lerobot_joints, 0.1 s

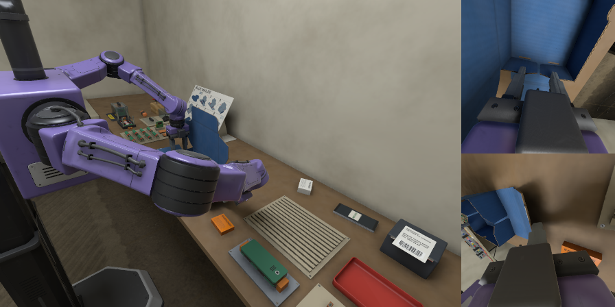R joints 91 70 63 96 -37 -61 24, 477 -284 38, 2 57 -82, -2 -82 -57, 0. L joints 107 26 56 98 -56 -73 -8, 492 96 80, 1 0 -100, -100 3 -1, 51. Torso joints 755. Base. Camera 50 -768 563, 59 66 -46, 76 -65 5
{"right_j1.pos": 90.7, "right_j2.pos": 70.0, "right_j3.pos": 62.8, "right_j4.pos": 96.1, "right_j5.pos": -37.0, "right_j6.pos": -61.4, "right_j7.pos": 23.6, "right_grip.pos": 0, "left_j1.pos": 107.5, "left_j2.pos": 26.1, "left_j3.pos": 55.6, "left_j4.pos": 97.9, "left_j5.pos": -56.3, "left_j6.pos": -73.4, "left_j7.pos": -7.6, "left_grip.pos": 54, "t1.pos": 754.6, "forward.pos": 0.0, "left.pos": 0.0, "turn_left.pos": 0.0}

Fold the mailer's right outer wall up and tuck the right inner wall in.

{"right_j1.pos": 93.6, "right_j2.pos": 70.1, "right_j3.pos": 62.8, "right_j4.pos": 98.3, "right_j5.pos": -37.4, "right_j6.pos": -62.9, "right_j7.pos": 27.7, "right_grip.pos": 0, "left_j1.pos": 106.4, "left_j2.pos": 25.8, "left_j3.pos": 55.5, "left_j4.pos": 96.9, "left_j5.pos": -56.7, "left_j6.pos": -72.9, "left_j7.pos": -8.2, "left_grip.pos": 55, "t1.pos": 754.0, "forward.pos": 0.0, "left.pos": 0.0, "turn_left.pos": 0.0}
